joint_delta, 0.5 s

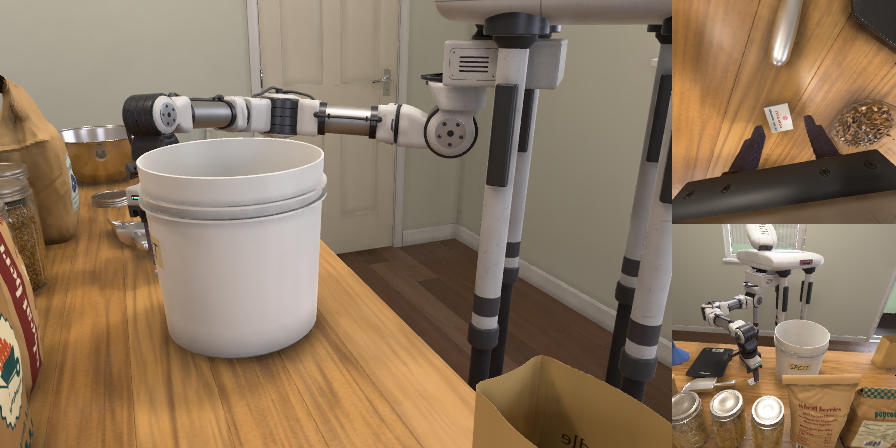R joints -13 93 -83 79 97 -96 -82, 585 473 38, -9 1 -100, -9 -100 -1, 55. Torso joints 622. Camera -15 1154 387, 38 -86 -33, -91 -41 -1

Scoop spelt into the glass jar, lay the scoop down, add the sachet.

R498492495497491506498500
